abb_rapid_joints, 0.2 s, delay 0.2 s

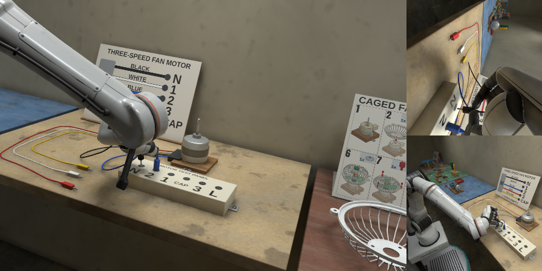R joints 59 15 107 35 98 140, 533 -306 88, 84 -6 -54, 8 100 1, 0, tips 24 52 154, 26 80 156, 9 64 89, -14 61 79, -31 59 72. Torso joints 309. Base. Camera -211 -757 444, 88 35 -33, 40 -91 13
MoveAbsJ [58.7,14.5,107.3,35.3,98.2,139.8], vmax, fine, tool0;
g_MoveTo 0.0;
Set_thumb [24.1,52.3,153.6];
Set_index [26.1,80.1,156.0];
Set_middle [9.1,64.1,88.6];
Set_ring [-14.2,61.2,79.5];
Set_little [-31.3,59.4,72.2];
Set_torso [308.6];
Set_base [0.0,0.0,0.0];

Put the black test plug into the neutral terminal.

MoveAbsJ [57.8,15.1,106.5,36.0,97.0,140.7], vmax, fine, tool0;
Set_thumb [25.1,62.3,149.7];
Set_index [28.1,69.1,150.5];
Set_middle [9.1,64.2,88.6];
Set_ring [-14.7,62.2,78.0];
Set_little [-31.3,59.9,71.2];
